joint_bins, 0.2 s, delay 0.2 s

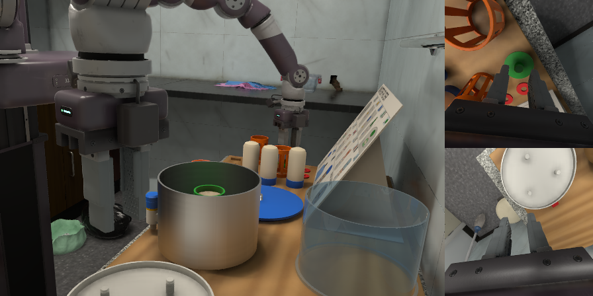R joints 28 34 20 91 0 34 -5, 434 -387 204, 0 0 -100, 39 92 0, 28. L joints 29 67 18 56 0 39 -74, 504 432 64, 0 0 -100, 71 71 0, 33. Torso joints 803. Base. Camera 636 -704 375, -28 92 -27, 95 30 4

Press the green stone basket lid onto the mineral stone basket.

128 128 128 128 128 128 128 77 128 136 127 123 128 127 127 89 128 128 128 128
